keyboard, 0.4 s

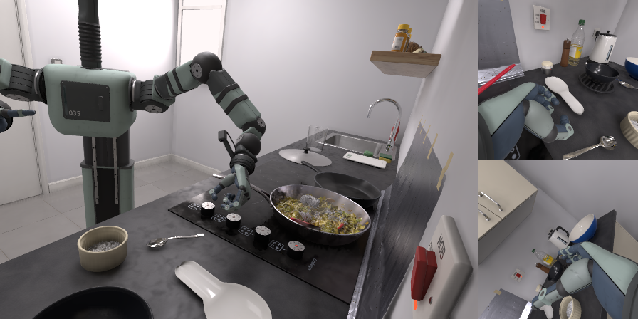R -445 141 500, 96 -17 -23, -20 19 -96, 81, tips 13 -10 103, 18 89 104, 3 90 105, -11 90 102. L -17 285 513, -66 60 -44, -60 -8 79, 14, tips 14 -21 91, 14 -58 91, 5 -37 63, -9 -34 55. Camera 387, 4 32 95, 99 -12 0

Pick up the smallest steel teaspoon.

L> a12 f20 s12 i4 e8 l1 x1
